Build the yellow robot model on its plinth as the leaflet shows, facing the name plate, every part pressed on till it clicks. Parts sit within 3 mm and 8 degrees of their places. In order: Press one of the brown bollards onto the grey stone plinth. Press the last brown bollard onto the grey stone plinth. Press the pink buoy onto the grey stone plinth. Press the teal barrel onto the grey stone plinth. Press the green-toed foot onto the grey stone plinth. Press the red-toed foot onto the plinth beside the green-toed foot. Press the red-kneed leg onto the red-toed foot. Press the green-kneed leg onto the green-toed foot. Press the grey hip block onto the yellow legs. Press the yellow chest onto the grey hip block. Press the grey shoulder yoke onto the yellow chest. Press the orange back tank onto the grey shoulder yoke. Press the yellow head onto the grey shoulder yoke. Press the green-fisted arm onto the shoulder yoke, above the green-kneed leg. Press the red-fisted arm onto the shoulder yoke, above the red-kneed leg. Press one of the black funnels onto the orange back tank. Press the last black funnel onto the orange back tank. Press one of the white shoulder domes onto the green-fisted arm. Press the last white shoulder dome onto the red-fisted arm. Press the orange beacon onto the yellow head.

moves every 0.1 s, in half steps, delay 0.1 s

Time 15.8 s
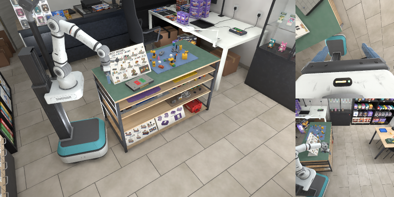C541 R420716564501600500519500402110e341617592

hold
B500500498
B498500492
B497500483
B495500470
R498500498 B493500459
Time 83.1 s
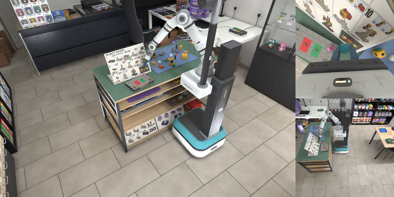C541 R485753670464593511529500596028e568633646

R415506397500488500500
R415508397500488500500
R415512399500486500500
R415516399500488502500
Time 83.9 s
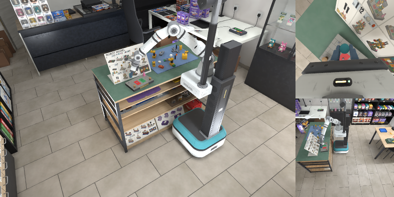C541 R451759631463593505514500599028e548650629

R491538489
hold
R500504500
hold
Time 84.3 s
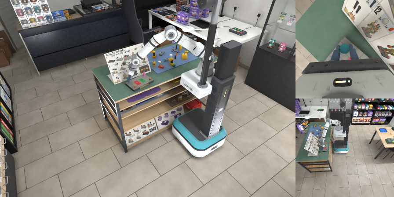C541 R447766627463593504512501599028e543656627

hold
R502508502
R502516502
R502520500
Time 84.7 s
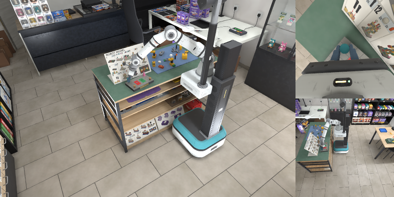C541 R447767627463593504512501599028e543656627

R500518500
R500518500
R502522500
R502528500
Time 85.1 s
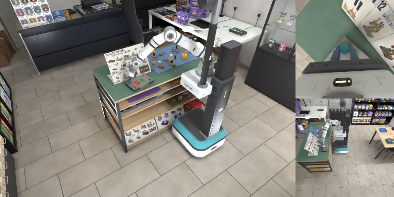C541 R447770627462592504512501599028e541658627

R502532500
R502528500500502498500
R502524500
R502514500
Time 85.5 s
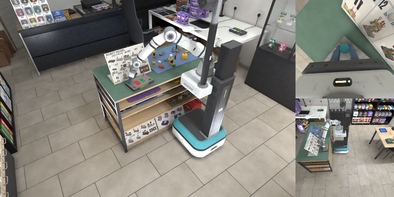C541 R447771627461592504512500599028e541658627

R502504500500500496500
R502502500
hold
hold
R502500500500500500524
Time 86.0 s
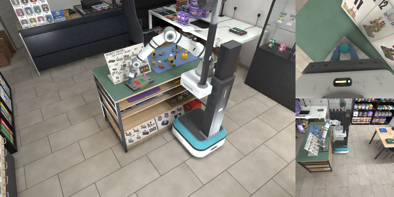C541 R447771627462592505512500599028e541658627

hold
hold
R500500500
hold
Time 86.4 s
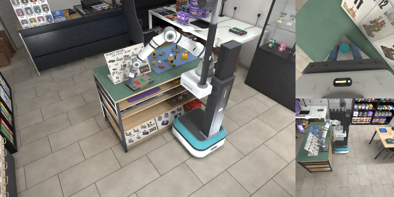C541 R447771627462592505512500599047e541658627

hold
R500484502
R500458502
R515438517500498498500
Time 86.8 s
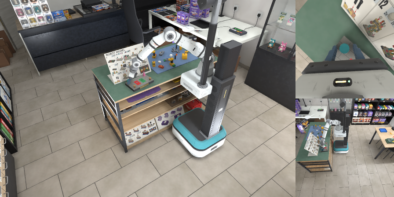C541 R447771627462592505512500599052e542658627

R540434544500496494500
R566446574498496492500
R579462590498494492500
R589478597499492490500
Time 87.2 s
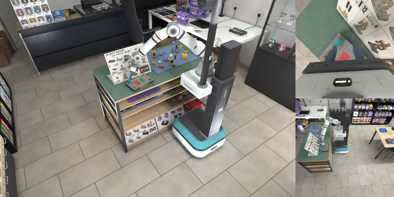C541 R456758637465594503510500600052e552645634

R591486599501492488500
R591490601501492488500
R591492599501492488500
R591494599501494488500
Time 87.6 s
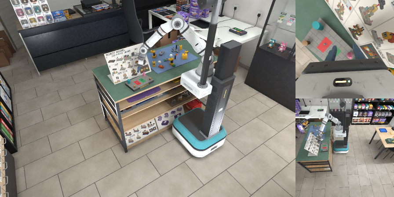C541 R472755654471596501505500600052e559639641

R591496599501494488500
R591496599501492490500
R591498601501492490500
R591498601501492488500
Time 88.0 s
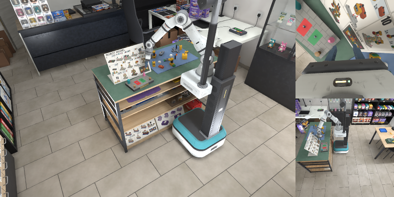C541 R491754673478597500499500600052e568634650

R591502601501492488500
R591502601501492488500
R591504601503494488500
R591504599503494488500
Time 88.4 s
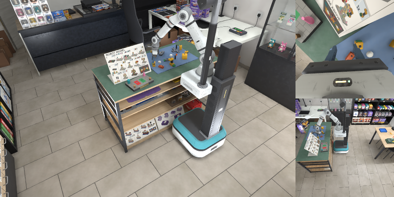C541 R509754693485599499494501600052e575632660

R591506599503492490500
R591508601503492490500
R589512601503492488500
R583514595503494488500
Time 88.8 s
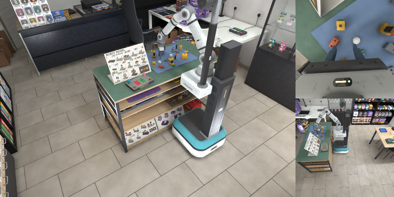C541 R528755713491600499489500599052e582632669

R575518586503494490500
R562520569502494492500
R545524551502496494500
R526520531502498496500
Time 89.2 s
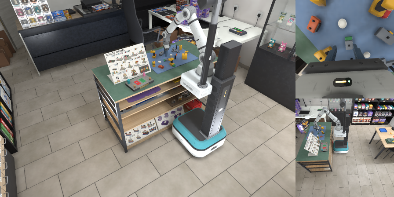C541 R544759730498600500484500599052e586635678

R511512515
hold
R500500498
hold
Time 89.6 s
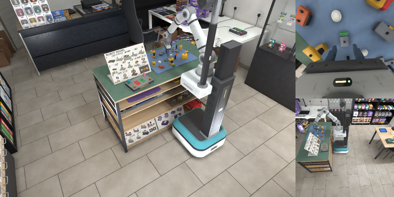C541 R547761734500600500483500599052e586637682

R500504500
R500520500
R500540500
R500558498
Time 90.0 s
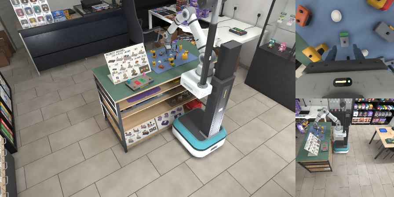C541 R547763734500600501483499599052e586638682

R500564500
R500558498
R500544500
R500524500
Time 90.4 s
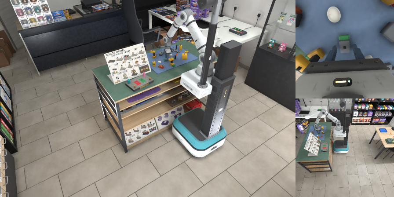C541 R547775734500600500483500599052e582644687

hold
hold
hold
R500498500500500500460
R500498500500500500460
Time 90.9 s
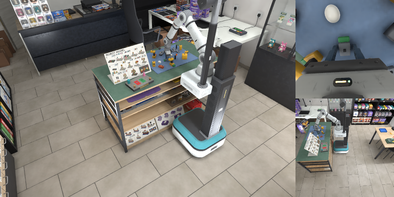C541 R547778734500600501483499599052e581646689

R500500500500500500460
R502500498500500500460
R502500498500500500460
hold
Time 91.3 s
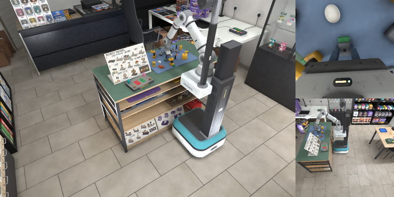C541 R547778734500600500483500599034e581646689

hold
hold
R498484500
R498458498500498500500
R487434483500488500500
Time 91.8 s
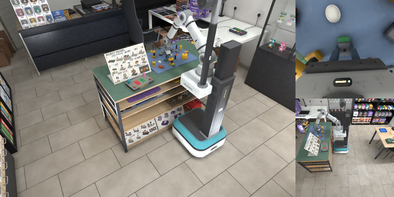C541 R547776734500600500483499599033e581645688

R470424456500474500500
R452432431500460500500
R442446417500450500500
R439460411498446500500
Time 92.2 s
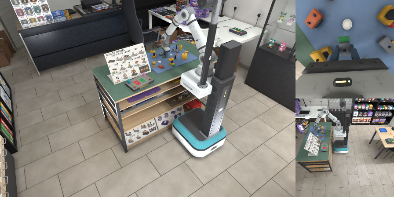C541 R540762724500600501464499593033e583637678

R437468410498444500500
R437476406500444500500
R437482406500444500500
R435484406500444500500
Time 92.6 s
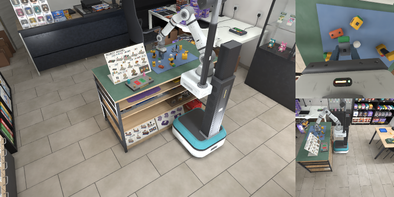C541 R527756706500600501431499573033e580632667

R435486408498444500500
R435490406498444500500
R435492406498444502500
R437496406500442502500
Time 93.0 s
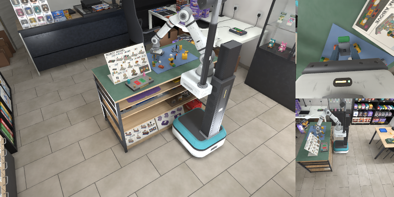C541 R514754688500600501409500541033e575631657

R437498406500442500500
R437500406500444500500
R435502406498444500500
R437506406498444500500
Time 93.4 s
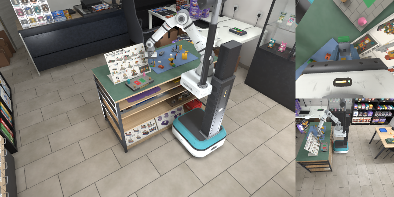C541 R501753669500600501400500502033e568633649

R437510406498444500500
R437516406500444502500
R439520409500444502500
R444530415498448500500
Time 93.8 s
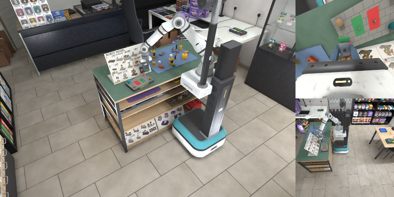C541 R488756650500600501407500463033e560638640

R450540427498456500500
R465548448498468500500
R481552473500484502500
R494542492500494502500
